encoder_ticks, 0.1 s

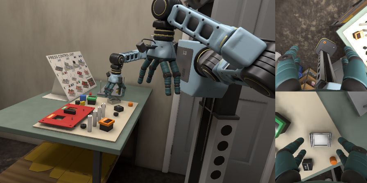R joints 68 72 -79 118 -101 84 9, 407 -291 863, 0 0 -100, -80 -60 0, 85, tips 19 -51 131, 19 51 131, -19 50 131, -19 -50 131. L joints 130 85 -96 133 -63 112 -9, 301 300 1092, 0 0 -100, 48 -88 0, 112, tips 19 66 131, 19 -66 131, -19 -66 131, -19 66 131. Torso joints 669. Base. Camera 456 878 1237, -15 -95 -28, -99 13 9
2822,2865,1145,3390,899,3007,2151,85,19,-51,131,19,51,131,-19,50,131,-19,-50,131,3523,3017,960,3560,1330,3318,1949,112,19,66,131,19,-66,131,-19,-66,131,-19,66,131,669,0,0,2048

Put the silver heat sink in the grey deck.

2804,2859,1133,3374,880,2982,2146,85,19,-51,130,19,51,131,-19,51,131,-19,-51,131,3522,3017,960,3560,1330,3318,1949,112,19,66,131,19,-66,131,-19,-66,131,-19,66,131,669,0,0,2048
